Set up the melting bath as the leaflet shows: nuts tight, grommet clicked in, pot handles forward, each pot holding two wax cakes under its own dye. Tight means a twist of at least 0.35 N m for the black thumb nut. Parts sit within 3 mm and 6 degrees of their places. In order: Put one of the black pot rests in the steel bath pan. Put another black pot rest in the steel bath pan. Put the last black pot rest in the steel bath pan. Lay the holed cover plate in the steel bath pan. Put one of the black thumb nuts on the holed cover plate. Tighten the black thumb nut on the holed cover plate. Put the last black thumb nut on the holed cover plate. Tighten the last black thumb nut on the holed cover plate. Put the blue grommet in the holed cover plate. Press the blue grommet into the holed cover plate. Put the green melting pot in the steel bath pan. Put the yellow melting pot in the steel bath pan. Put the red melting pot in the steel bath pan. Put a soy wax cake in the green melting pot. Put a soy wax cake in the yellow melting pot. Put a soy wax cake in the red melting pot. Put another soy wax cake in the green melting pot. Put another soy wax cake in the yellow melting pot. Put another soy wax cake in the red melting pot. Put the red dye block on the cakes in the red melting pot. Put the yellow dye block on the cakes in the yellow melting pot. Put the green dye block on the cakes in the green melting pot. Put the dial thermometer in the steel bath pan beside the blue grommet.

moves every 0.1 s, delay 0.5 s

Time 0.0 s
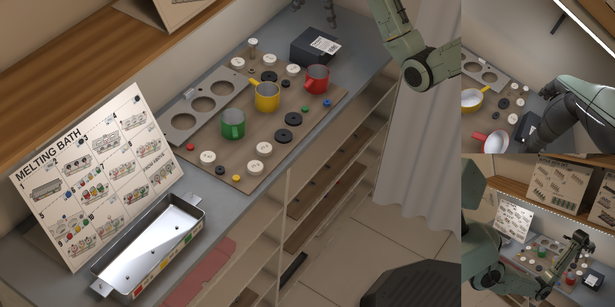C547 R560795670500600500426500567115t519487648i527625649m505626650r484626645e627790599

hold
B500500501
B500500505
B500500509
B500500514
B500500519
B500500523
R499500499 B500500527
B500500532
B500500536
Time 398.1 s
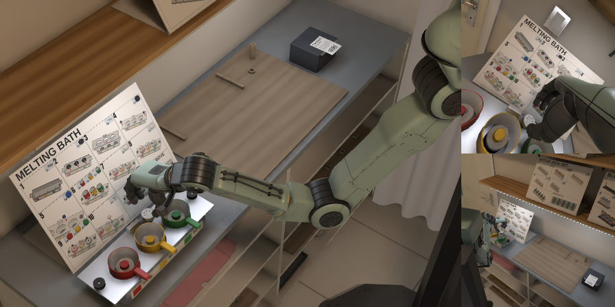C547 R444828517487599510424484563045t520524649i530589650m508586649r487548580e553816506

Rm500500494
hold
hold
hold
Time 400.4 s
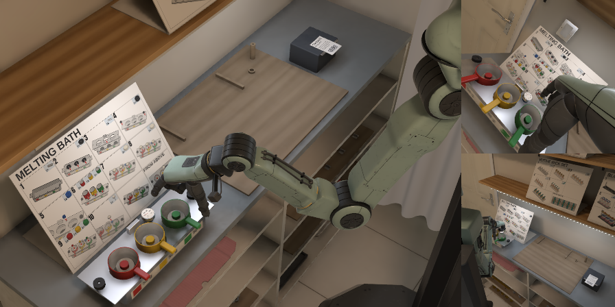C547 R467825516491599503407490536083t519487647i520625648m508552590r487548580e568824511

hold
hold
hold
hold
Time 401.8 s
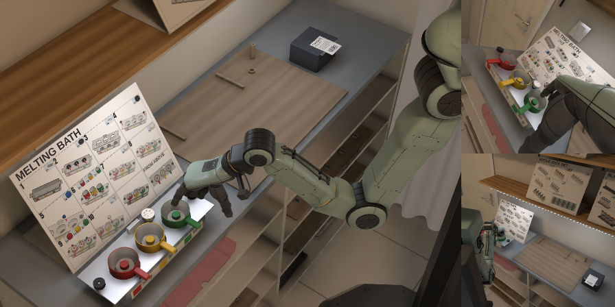C547 R478830516495600501403494522083t519487647i520625648m508552590r487548580e579828514

R500508500
R499504498
R499501496
R499493497
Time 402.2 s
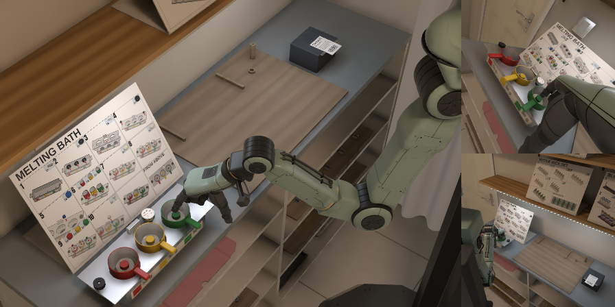C547 R478836516495600501403495522083t519487647i520625648m508552590r487548580e582829514

R499484499500499499500
R494475498500496499500
R488473495500493499500
R478481492500489499500
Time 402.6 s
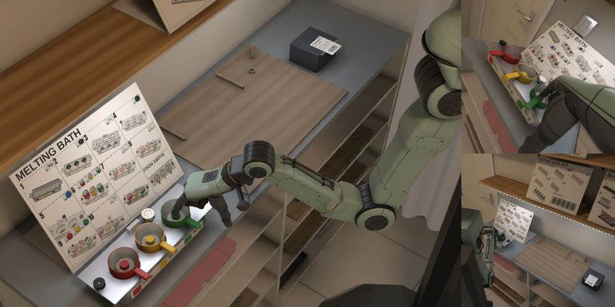C547 R478839515494600501403494523083t519487647i519626648m508552590r487548580e584829513

R470493489500484498500
R467499487500482498500
R467500487499483499500
R468499487499483499500
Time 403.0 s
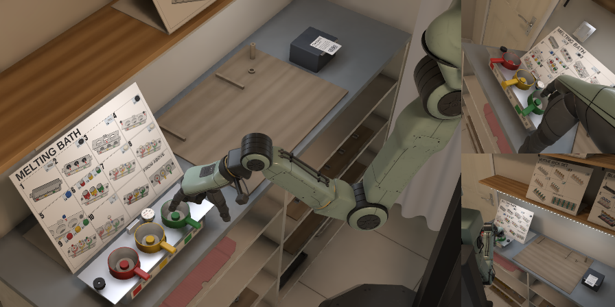C547 R476831514495600501402495518083t519487647i520625648m508552590r487548580e579828513

R470499488500483499500
R475500490500486499500
R482500493500491500500
R491500497500495501500
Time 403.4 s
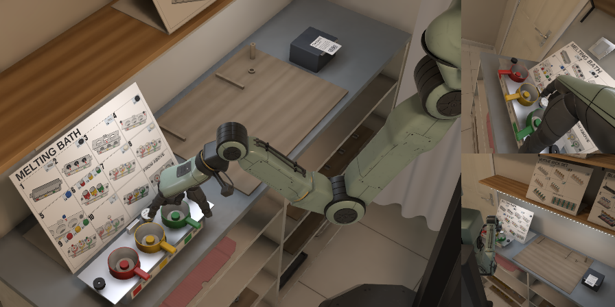C547 R463828509498600501400498495083t519487647i520625648m508552590r487548580e565823514

hold
hold
hold
hold
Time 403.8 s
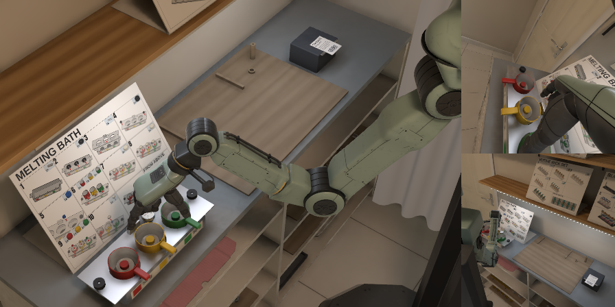C547 R451828505500600500404501473083t519487647i520625648m508552590r487548580e552816515

hold
hold
hold
hold
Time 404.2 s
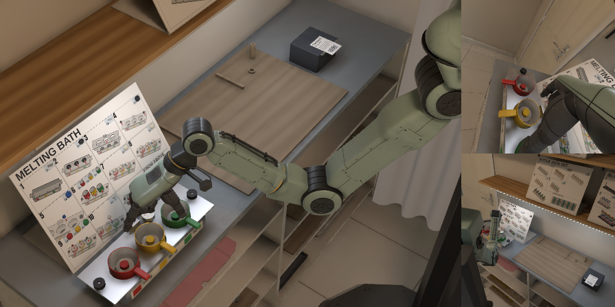C547 R450828504500600500405500470083t519487647i520625648m508552590r487548580e551815516

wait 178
R499500491499505500500
R498500481498509500500
R498500473498513501500
R497500468497516501500
R497501466497517501500
R497501465497517502500
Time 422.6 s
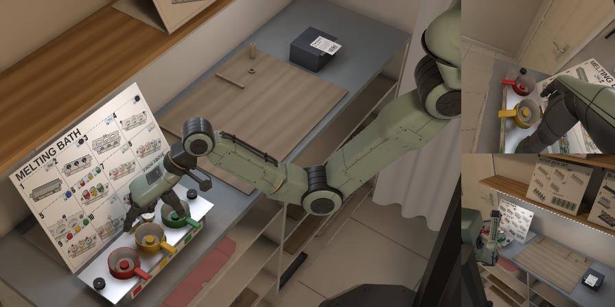C547 R449828504499600500404500471083t519487647i520625648m508552590r487548580e551815516

R497502465497516502500
R497503468498515502500
R498504474499513502500
R498504482499509502500
